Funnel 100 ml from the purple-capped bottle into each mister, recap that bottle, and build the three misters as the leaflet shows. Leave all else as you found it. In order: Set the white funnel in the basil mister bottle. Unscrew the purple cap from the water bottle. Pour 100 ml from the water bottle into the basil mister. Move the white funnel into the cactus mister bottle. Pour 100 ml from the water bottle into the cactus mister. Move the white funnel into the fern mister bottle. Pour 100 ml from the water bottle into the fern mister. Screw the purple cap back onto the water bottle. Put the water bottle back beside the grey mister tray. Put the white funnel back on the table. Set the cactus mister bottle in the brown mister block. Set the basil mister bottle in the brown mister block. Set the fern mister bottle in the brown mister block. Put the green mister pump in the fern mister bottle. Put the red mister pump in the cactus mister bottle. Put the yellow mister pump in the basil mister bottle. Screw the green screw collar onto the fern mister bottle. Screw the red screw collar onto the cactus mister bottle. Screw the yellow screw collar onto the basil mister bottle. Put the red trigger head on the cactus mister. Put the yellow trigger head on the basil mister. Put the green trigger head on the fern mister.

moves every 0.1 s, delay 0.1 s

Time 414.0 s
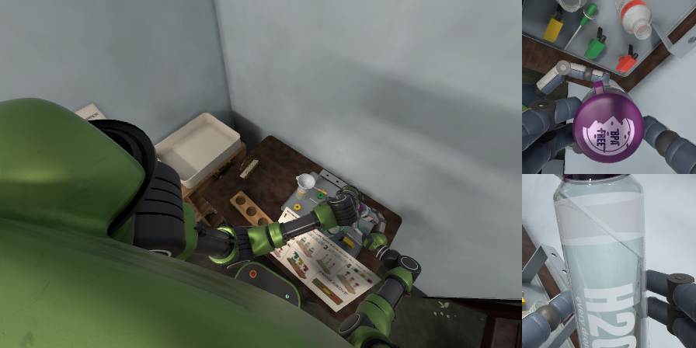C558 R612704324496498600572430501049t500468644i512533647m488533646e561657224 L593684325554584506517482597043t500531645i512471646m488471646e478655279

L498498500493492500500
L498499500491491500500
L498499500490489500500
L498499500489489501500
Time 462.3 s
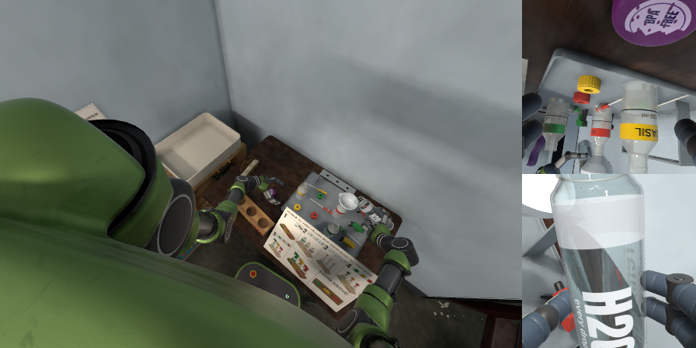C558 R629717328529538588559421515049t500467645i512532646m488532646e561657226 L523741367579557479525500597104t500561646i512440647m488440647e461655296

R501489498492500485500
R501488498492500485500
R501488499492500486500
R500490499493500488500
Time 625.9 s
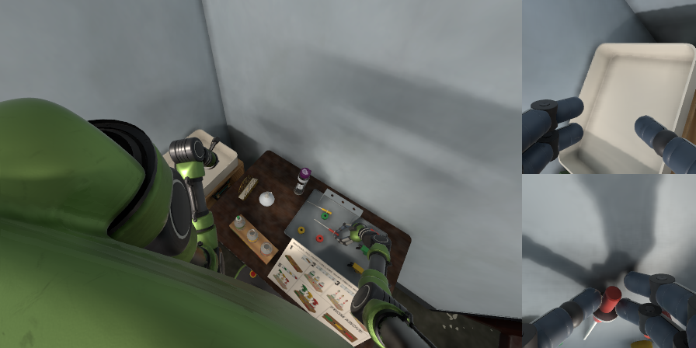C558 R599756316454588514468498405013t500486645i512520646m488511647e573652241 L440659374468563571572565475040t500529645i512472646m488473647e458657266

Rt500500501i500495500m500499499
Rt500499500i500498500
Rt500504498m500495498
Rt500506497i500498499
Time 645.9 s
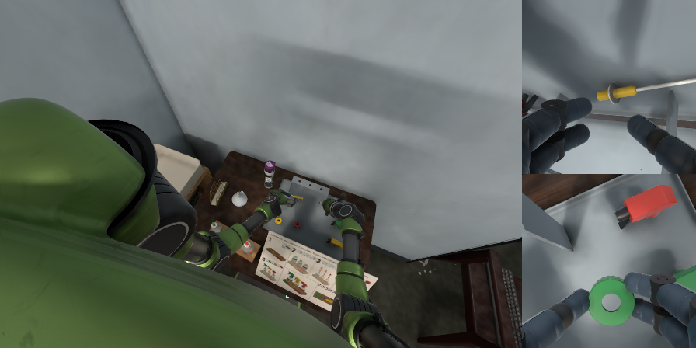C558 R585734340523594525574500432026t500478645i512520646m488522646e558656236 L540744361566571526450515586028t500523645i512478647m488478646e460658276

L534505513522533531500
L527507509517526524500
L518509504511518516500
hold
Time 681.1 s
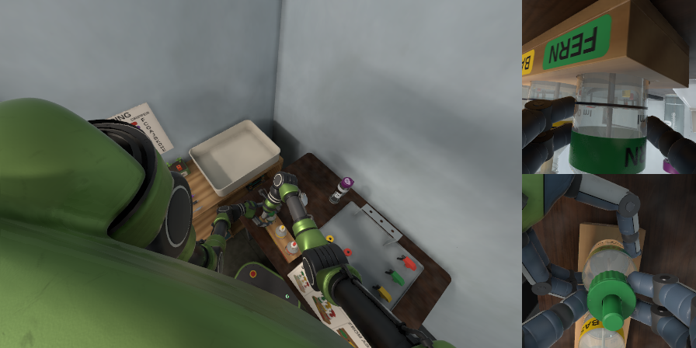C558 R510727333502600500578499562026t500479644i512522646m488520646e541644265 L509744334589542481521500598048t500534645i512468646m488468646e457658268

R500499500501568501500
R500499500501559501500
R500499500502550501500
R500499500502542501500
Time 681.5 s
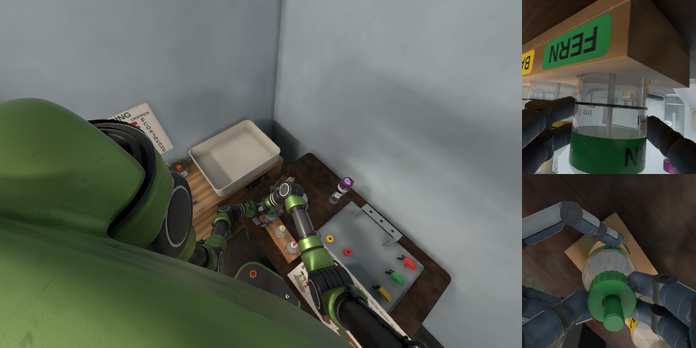C558 R510727333501600499600499496026t500479644i512522646m488520646e545651252 L509744334589542481521500598048t500534645i512468646m488468646e457657268

R500499500502538501500
R500499500501537500500
R501499500501536500500
R501499500501536500500
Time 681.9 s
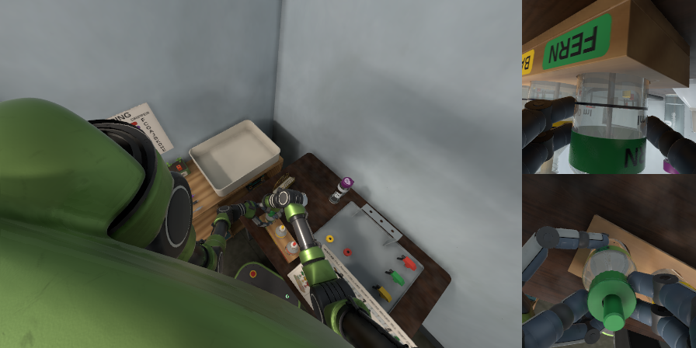C558 R510727334501600499589499455026t500479644i512522646m488520646e546653245 L509744334589542481521500598048t500534645i512468646m488468646e457658268

R501499499501535500500
R500499499501529500500
R500499499501522500500
R500499499501514500500
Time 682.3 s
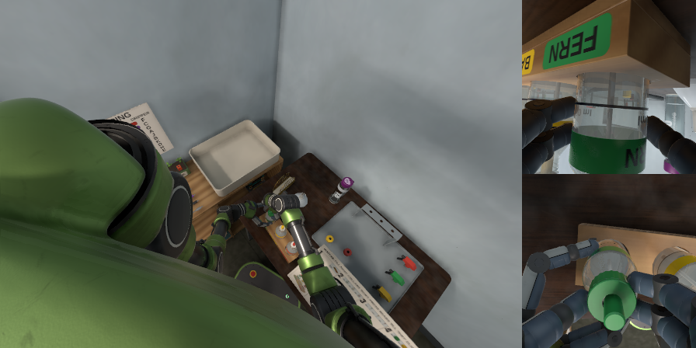C558 R510727334500600499566499425026t500479644i512522646m488521646e546655239 L509744334589542481521500598048t500534645i512468646m488468646e457658268

hold
hold
hold
hold
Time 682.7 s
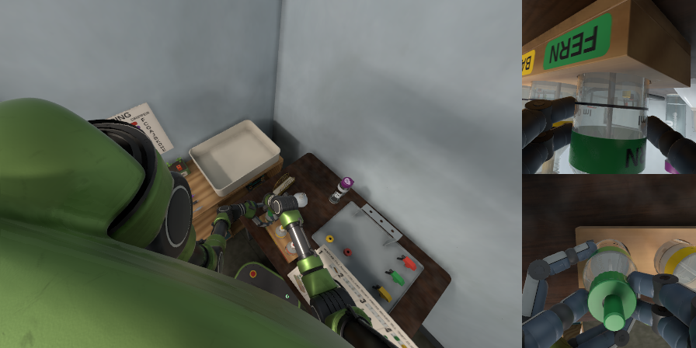C558 R510727334500600500562500421026t500479644i512522646m488521646e546655239 L509744334589542480522500598048t500534645i512468646m488469646e457658268

hold
Rt500523491m500479492
Rt500513495i500487496m500488496 Lt500484496i500513497m500513497
Rt500501500i500499500m500499500 Lt500498500i500501500m500501500
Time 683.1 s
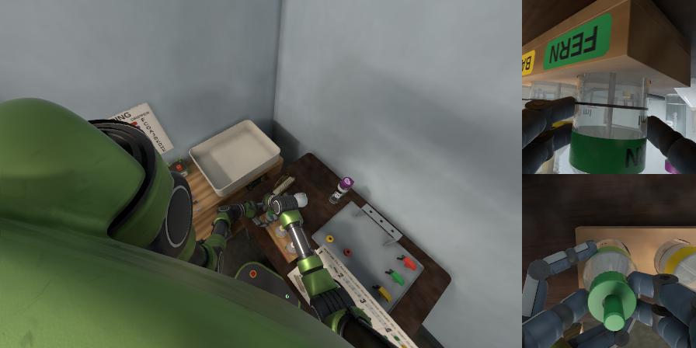C558 R510727334501600500562500421026t500479644i512522646m488521646e546655239 L509744334588542480522500598049t500534645i512468646m488469646e457658268

Rt500499500i500501500m500501500 Lt500501500i500499500m500499500
Rt500498500i500503500m500503500 Lt500502500i500497500m500497500
Rt500497500i500504500m500503500 Lt500503500i500496500m500496500
Rt500495500i500506500m500507500 Lt500506500i500493500m500492500
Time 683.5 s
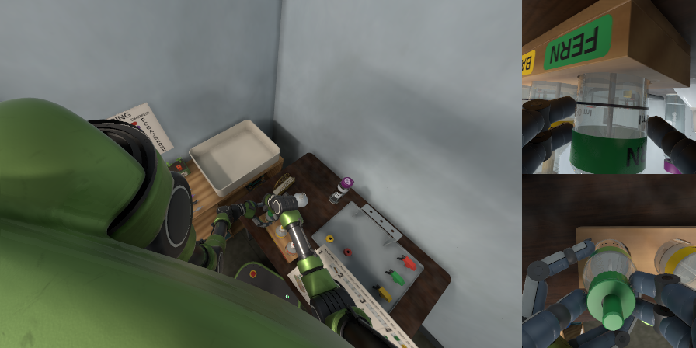C558 R510727334500600500561500421032t500475645i512525647m488524646e546655239 L509744334589542481521500598055t500537646i512466646m488466646e457658268

Rt500494500 Lt500506500
Rt500496501 Lt500503500i500495501
Lm500498500
Rt500499501
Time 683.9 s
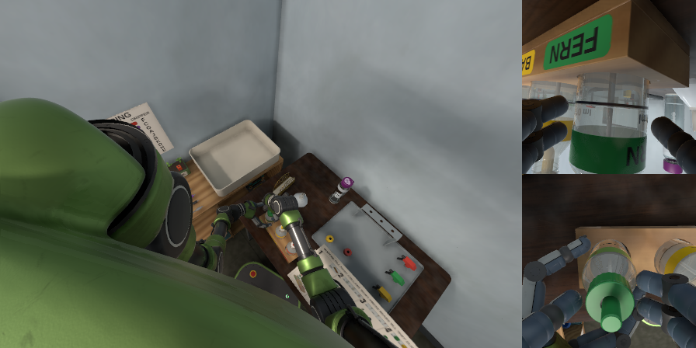C558 R510727334500600500561500421043t500470645i512530647m488529646e546655239 L509744334589542481521500598066t500542646i512460646m488459646e457658268

hold
hold
hold
hold
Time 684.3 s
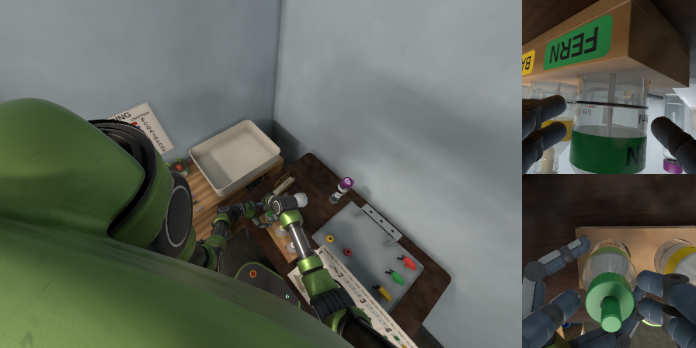C558 R510727334500600500561500421044t500469646i512530647m488530646e546655239 L509744334589542481521500598066t500542646i512459647m488459646e457658268

hold
hold
hold
hold
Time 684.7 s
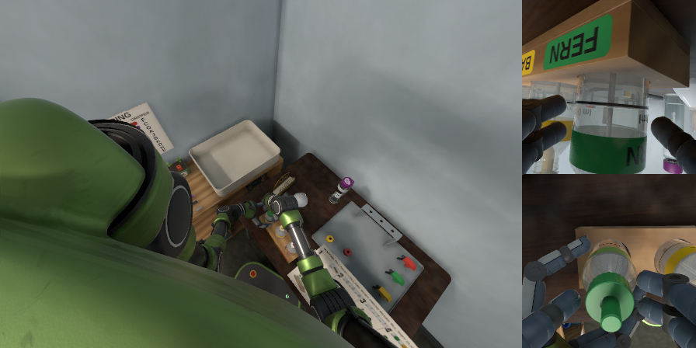C558 R510727334500600500561500421044t500469646i512530647m488530646e546655239 L509744334589542481521500598066t500542646i512459647m488459646e457658268

hold
hold
hold
hold
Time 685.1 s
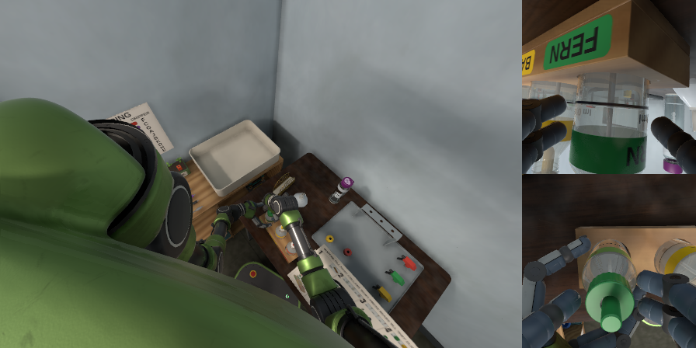C558 R510727334500600500561500421044t500469646i512530647m488530646e546655239 L509744334589542481521500598066t500542646i512459647m488459646e457658268

hold
hold
hold
hold
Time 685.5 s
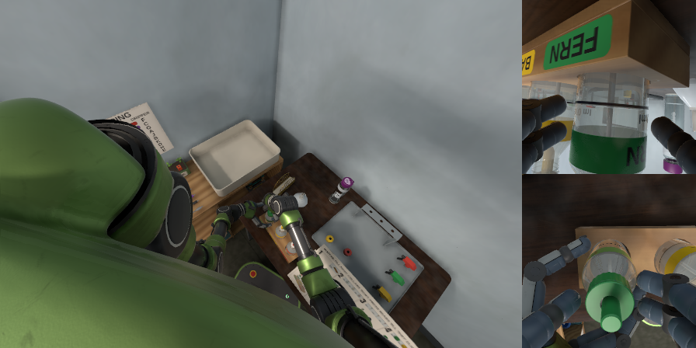C558 R510727334500600500561500421044t500469646i512530647m488530646e546655239 L509744334589542481521500598066t500542646i512459647m488459646e457658268

hold
hold
hold
hold
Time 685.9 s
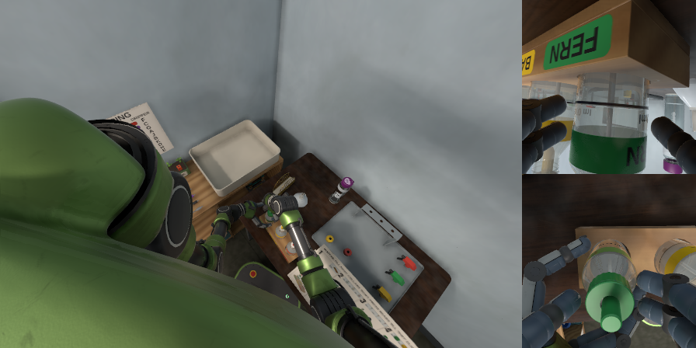C558 R510727334500600500561500421044t500469646i512530647m488530646e546655239 L509744334589542481521500598066t500542646i512459647m488459646e457658268

hold
hold
hold
hold
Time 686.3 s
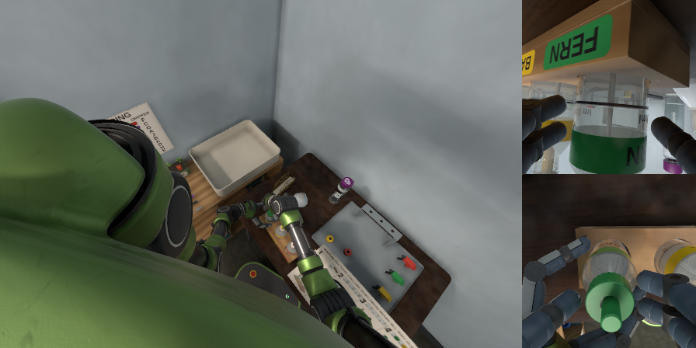C558 R510727334500600500561500421044t500469646i512530647m488530646e546655239 L509744334589542481521500598066t500542646i512459647m488459646e457658268

hold
hold
hold
hold
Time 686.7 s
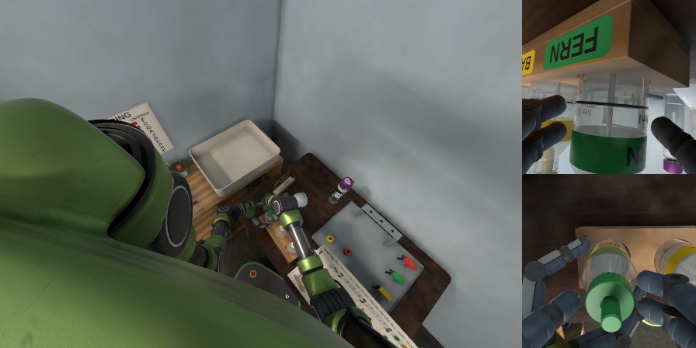C558 R510727334500600500561500421044t500469646i512530647m488530646e546655239 L509744334589542481521500598066t500542646i512459647m488459646e457658268

hold
hold
hold
hold
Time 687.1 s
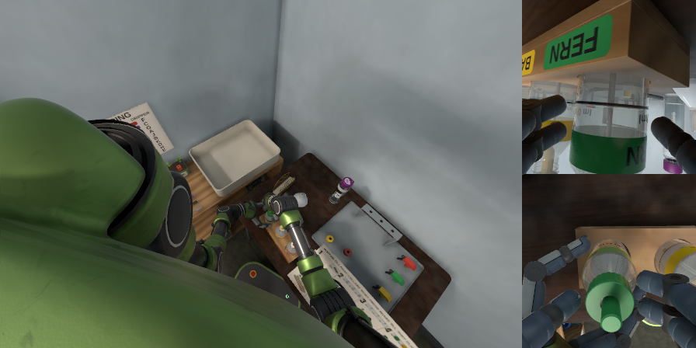C558 R510727334500600500561500421044t500469646i512530647m488530646e546655239 L509744334589542481521500598066t500542646i512459647m488459646e457658268

hold
hold
hold
hold
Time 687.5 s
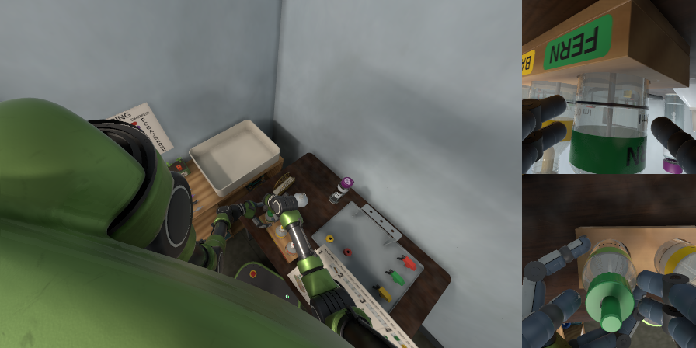C558 R510727334500600500561500421044t500469646i512530647m488530646e546655239 L509744334589542481521500598066t500542646i512459647m488459646e457658268

hold
hold
hold
hold
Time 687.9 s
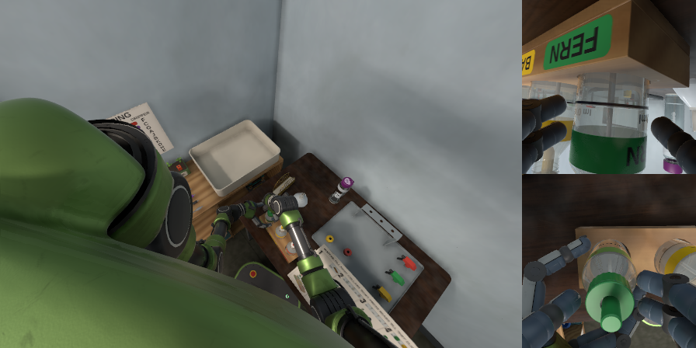C558 R510727334500600500561500421044t500469646i512530647m488530646e546655239 L509744334589542481521500598066t500542646i512459647m488459646e457658268

hold
hold
hold
hold
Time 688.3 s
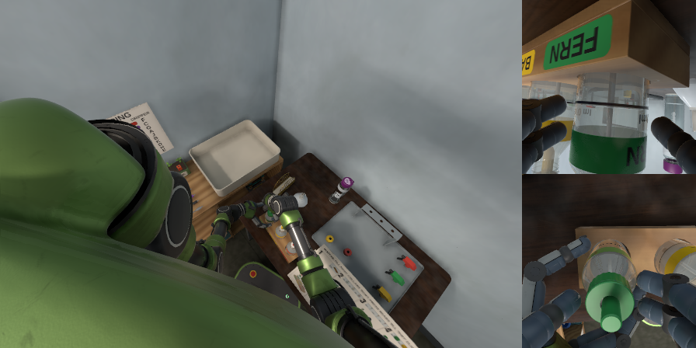C558 R510727334500600500561500421044t500469646i512530647m488530646e546655239 L509744334589542481521500598066t500542646i512459647m488459646e457658268

hold
hold
hold
hold
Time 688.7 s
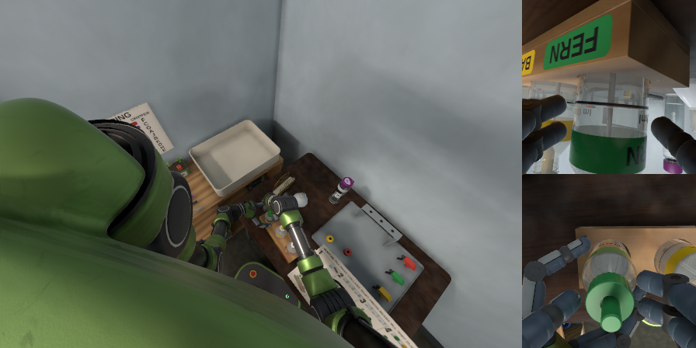C558 R510727334500600500561500421044t500469646i512530647m488530646e546655239 L509744334589542481521500598066t500542646i512459647m488459646e457658268

hold
hold
hold
hold
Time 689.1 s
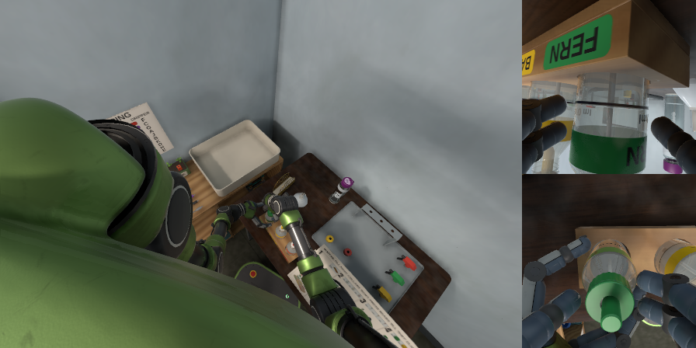C558 R510727334500600500561500421044t500469646i512530647m488530646e546655239 L509744334589542481521500598066t500542646i512459647m488459646e457658268

hold
hold
R500493499 L495497500
R500485499t500499500i500501500m500501500 L488494502
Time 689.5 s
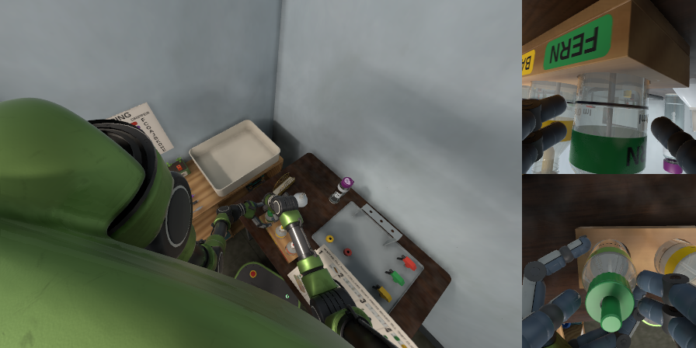C558 R510727334500600500561500421044t500469646i512530647m488530646e546655239 L509744334589542481521500598066t500542646i512459647m488459646e457658268

R501472499 L480489504
R503462497500499500500 L474487505
R513458493500496500500 L474487504
R527461487500492500500 L477489503
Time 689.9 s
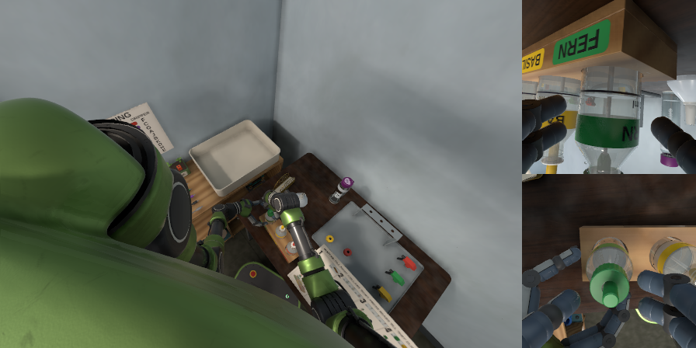C558 R511719334500600500562500421045t500468646i512531647m488531646e547655238 L503741335589542481521500598066t500542646i512459647m488459646e457657267

R548472479500488500500 L485492502
R567484471500485500500
R579496465499484500500
R585506462499483500500
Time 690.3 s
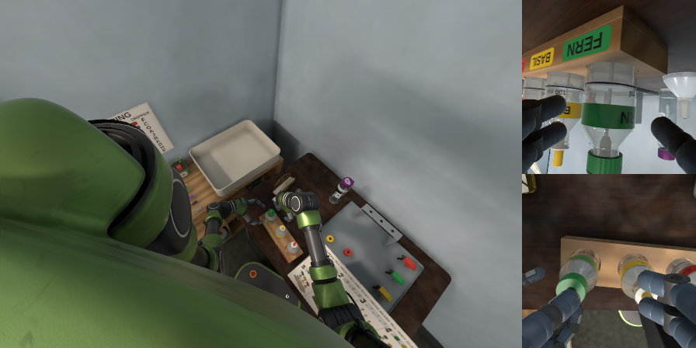C558 R529710326500600500573500431045t500468646i512531647m488531646e552657228 L498739336589542481521500598066t500542646i512459647m488459646e458657266

R586513462500483500500
R586518462500483500500
R586522462500483500500
R586525462500483499500
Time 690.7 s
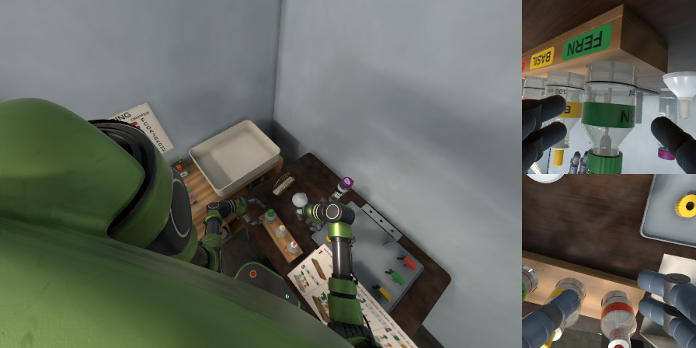C558 R556715315500600500584501446045t500468646i512531647m488531646e553658221 L498739336589542481521500598066t500542646i512459647m488459646e458657267

R585528463500483499500
R584531463499483499500
R582535464499483499500
R580540465499484499500
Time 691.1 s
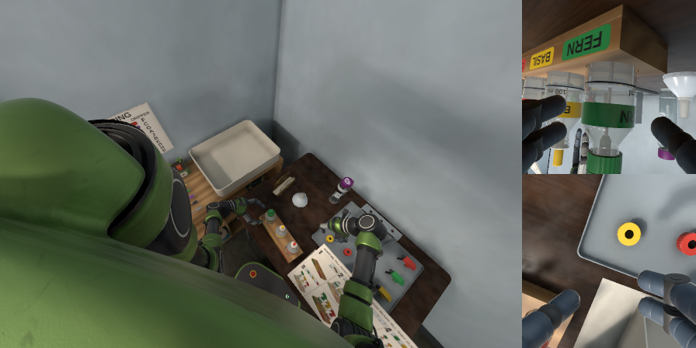C558 R583724304500600501592500462045t500468646i512531647m488531646e556657223 L498739336589542481521500598066t500542646i512459647m488459646e458657267

R571546468499485499500
R559550473499486499500
R541546481499489499500
R524537488
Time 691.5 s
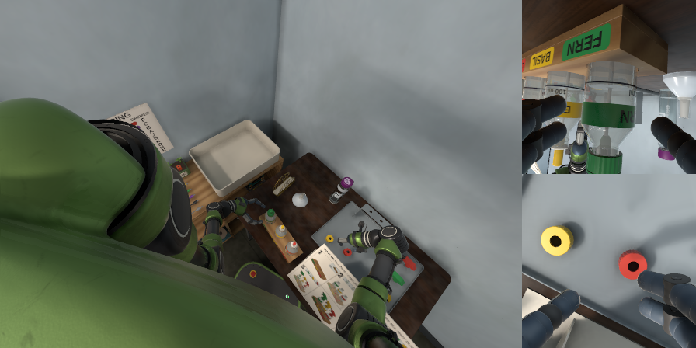C558 R601737296500600501597500475045t500468646i512531647m488531646e562657229 L498739336589542481521500598066t500542646i512459647m488459646e458657267

R511523494
R504512497
R501504498500499500500
hold
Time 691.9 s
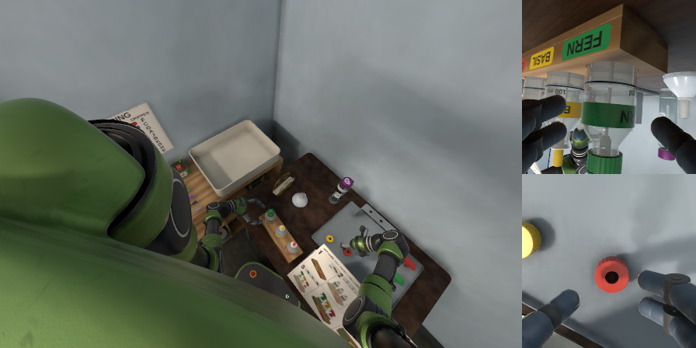C558 R605745294500600500598500479045t500468646i512531647m488531646e567655233 L498739336589542481521500598066t500542646i512459647m488459646e458657266

R499500499
hold
hold
hold
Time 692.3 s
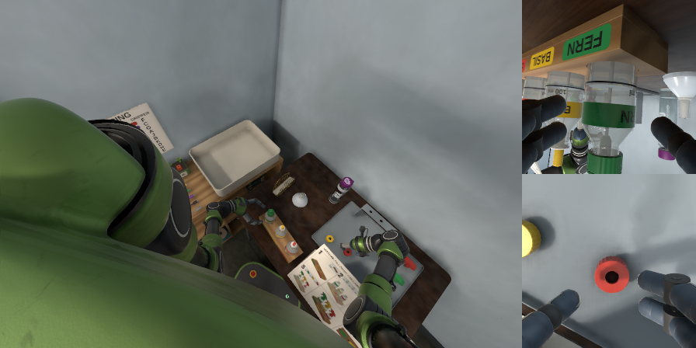C558 R605745294500600500598500480045t500468646i512531647m488531646e567655233 L498739336589542481521500598066t500542646i512459647m488459646e458657267

R499500500
hold
R499500500 L500499500
hold
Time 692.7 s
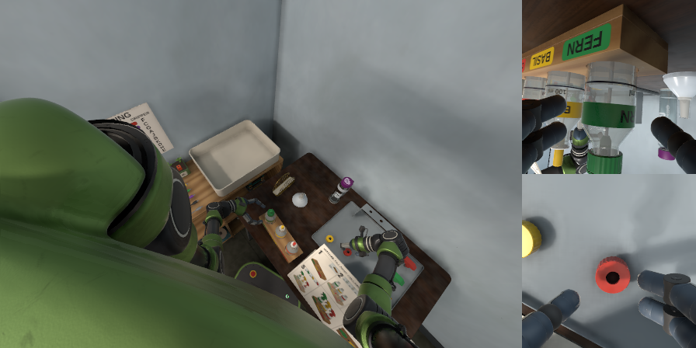C558 R605745294500600500598500480045t500468646i512531647m488531646e568655234 L498739336589542481521500598066t500542646i512459647m488459646e458657267

hold
hold
hold
hold
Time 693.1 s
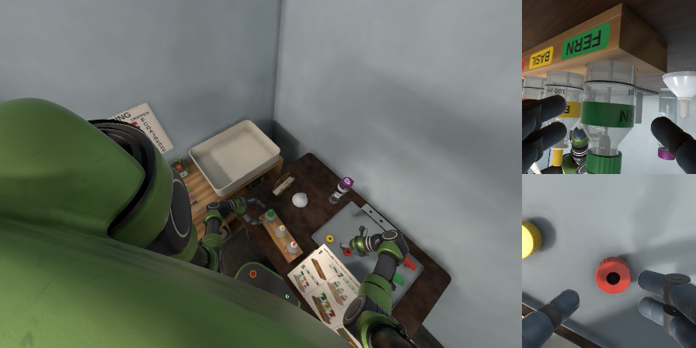C558 R605745294500600500598500480045t500468646i512531647m488531646e567655234 L498739336589542481521500598066t500542646i512459647m488459646e458657267

hold
hold
hold
R500503499
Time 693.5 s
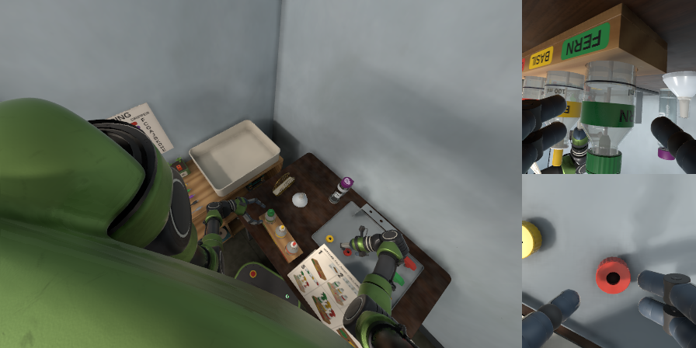C558 R605745294500600500598500480045t500468646i512531647m488531646e567655234 L498739336589542481521500598066t500542646i512459647m488459646e458657267

R500508499
R501515499
R501521499
R501524499
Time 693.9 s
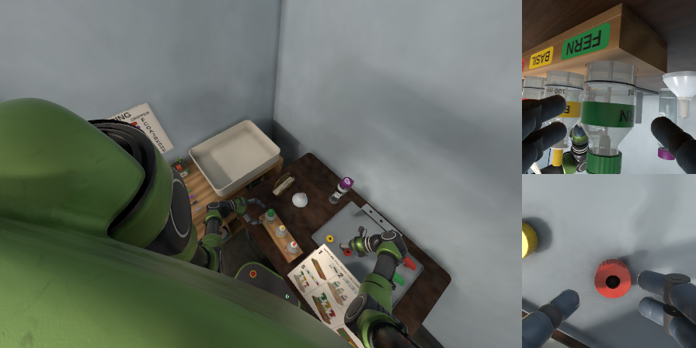C558 R605748294500600500598500480045t500468646i512531647m488531646e568655234 L498739336589542481521500598066t500542646i512459647m488459646e458657267

R500524499
R500519499
R500513499
R500507499
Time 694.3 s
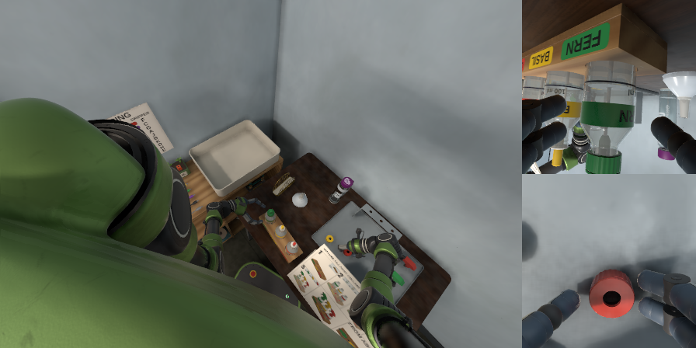C558 R606756294500600500598500480045t500468646i512531647m488531646e572653238 L498739336589542481521500598066t500542646i512459647m488459646e458657267

hold
hold
Rt500505500i500496500m500496500
Ri500495500m500495500
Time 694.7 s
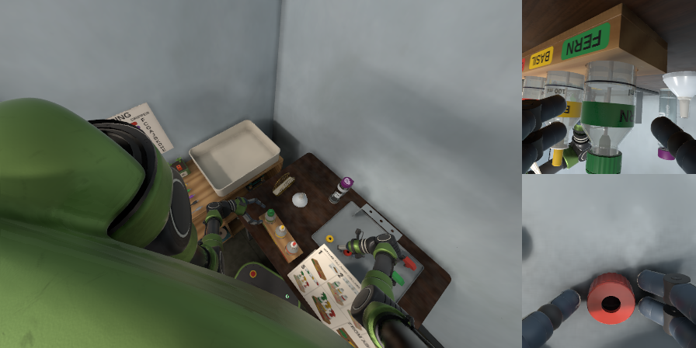C558 R606757294500600500598500480045t500468646i512531647m488531646e573653239 L498739336589542481521500598066t500542646i512459647m488459646e458657267

Rt500505500i500495500
Rt500506500i500495500m500495500
Rt500505500i500495500m500495500
Rt500505500i500495500
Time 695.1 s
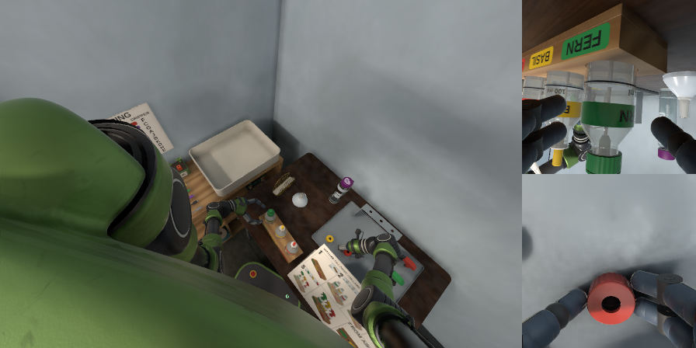C558 R606757294500600500598500480033t500475646i512525647m488525646e573653239 L498739336589542481521500598066t500542646i512459647m488459646e458657267

Rt500501500i500495500m500499500
Rt500506498i500496499m500497499
Rt500516494i500489496m500489497
Rt500526489i500482493m500481494
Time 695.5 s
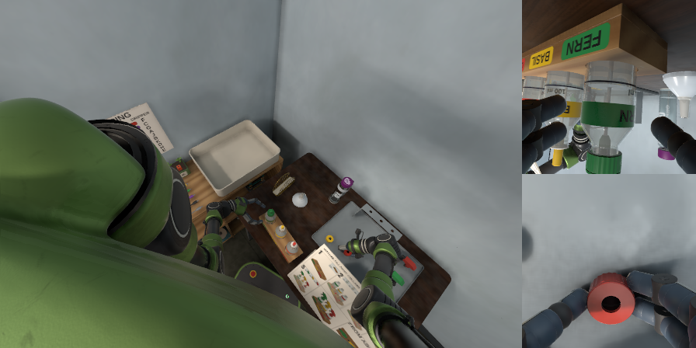C558 R606757294500600500598500480029t500477646i512522647m488523646e573653239 L498739336589542481521500598066t500542646i512459647m488459646e458657267

R499498499t500527487i500479491m500478492
R499492499t500526488i500478492
R499485499m500478492
R500479500t500524489
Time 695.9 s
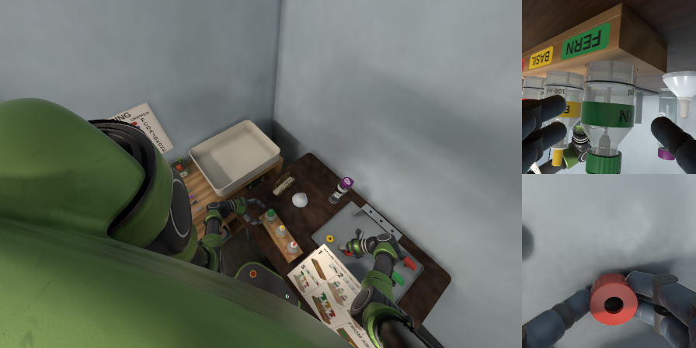C558 R606755294500600500598500480026t500480644i512522646m488523646e572653238 L498739336589542481521500598066t500542646i512459647m488459646e458657267

R500478500
R500483499
hold
hold
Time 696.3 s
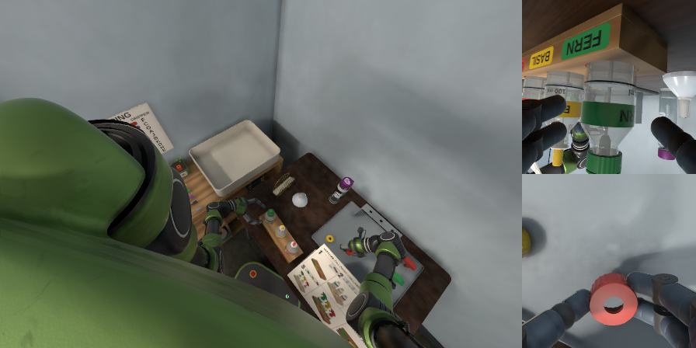C558 R606750294500600500598500480026t500480644i512522646m488523646e570654236 L498739336589542481521500598066t500542646i512459647m488459646e458657267

hold
hold
hold
hold
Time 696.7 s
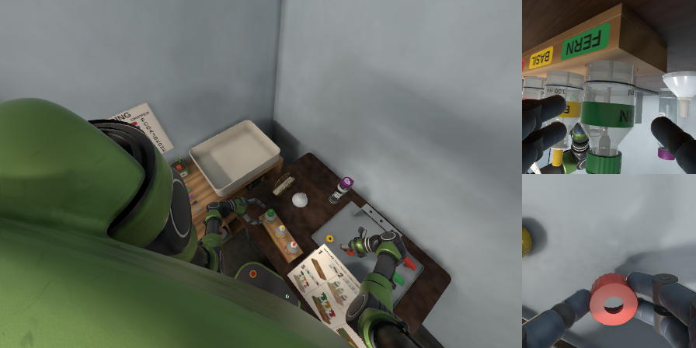C558 R606749294500600500598500480026t500480644i512522646m488523646e569654235 L498739336589542481521500598066t500542646i512459647m488459646e458657267

hold
hold
hold
hold
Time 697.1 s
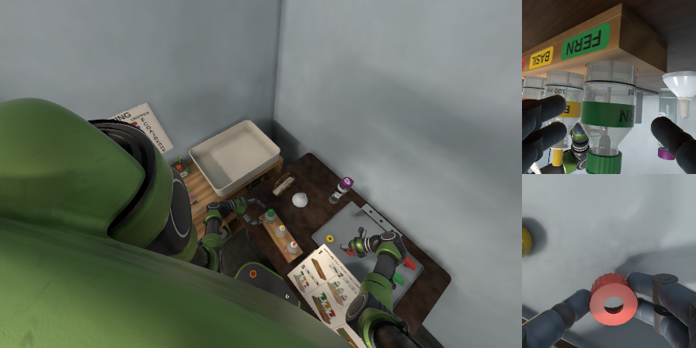C558 R606749294500600500598500480026t500480644i512522646m488523646e569654235 L498739336589542481521500598066t500542646i512459647m488459646e458657267

hold
R507492495500505500500 L496495496500504500500
R517484489500510500500 L492488491500510500500
R531472481500516500500 L486477481501519500500
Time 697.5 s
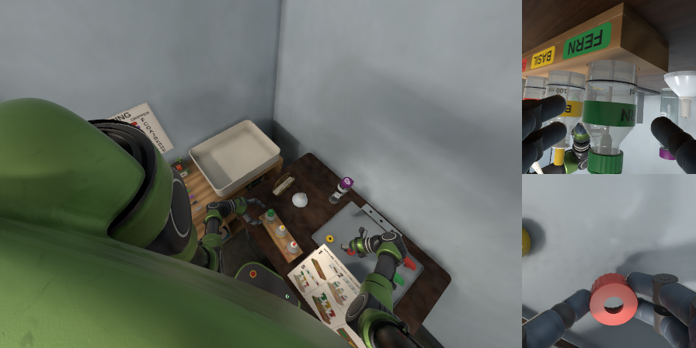C558 R608748293500600500597500476026t500480644i512522646m488523646e569655234 L497737335588542478524500597066t500542646i512459647m488459646e458657267

R542463475500520499500 L482469471501529500500
R542463475500520499500 L481468466500539500500
R535468478500517500500 L482471465499545500500
R522480485500512500500 L484477471499542500500
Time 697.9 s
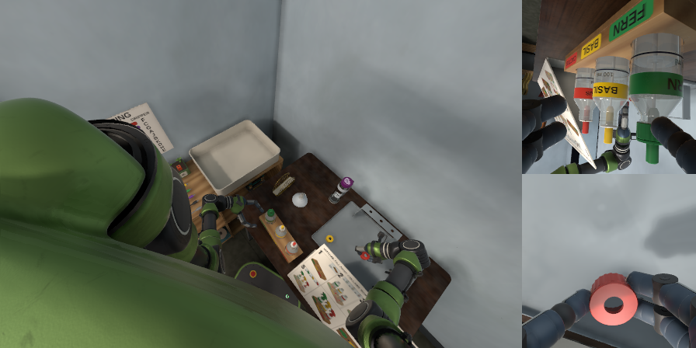C558 R620737286500600501590500457026t500480644i512522646m488523646e569655230 L492728326575543449556499583066t500542646i512459647m488459646e457658269

L487482478499534500500
L491488486499522500500
hold
L497497496
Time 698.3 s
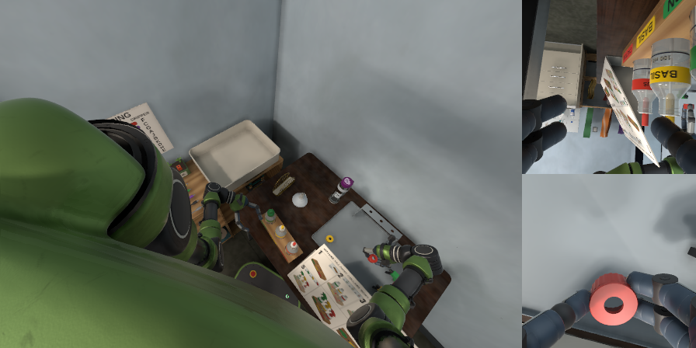C558 R623735284500600500587500452026t500480644i512522646m488523646e569655229 L488724320557543430577500563066t500542646i512459647m488459646e456658273

R500499499
hold
hold
Rt500523490i500477491m500477491
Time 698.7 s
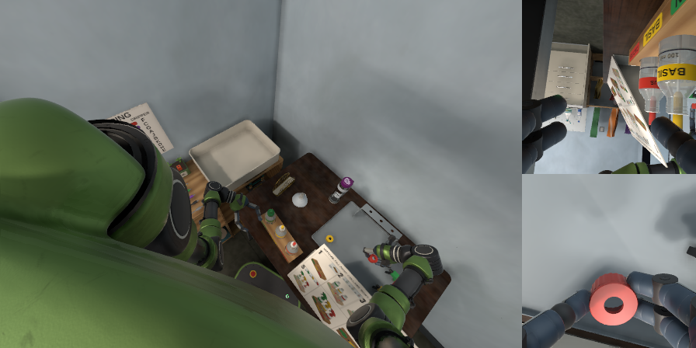C558 R623734284500600500587500451026t500480644i512522646m488523646e569655229 L488724319556542428579500561066t500542646i512459647m488459646e456658274

hold
hold
B498499500
B490494500
